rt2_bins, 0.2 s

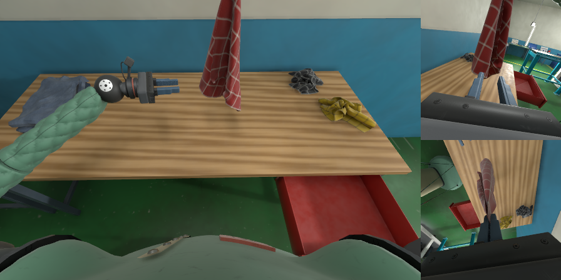R 702 -71 1419, 0 -21 -98, 100 1 0, 2. L 648 124 1099, 22 -97 -11, -97 -23 0, 31. Base. Head 0 54. Camera 135 3 1498, 58 0 -82, 0 -100 0

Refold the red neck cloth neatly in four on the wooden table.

0 128 128 128 128 128 128 255 122 111 133 125 129 147 183 128 128 128 128 128
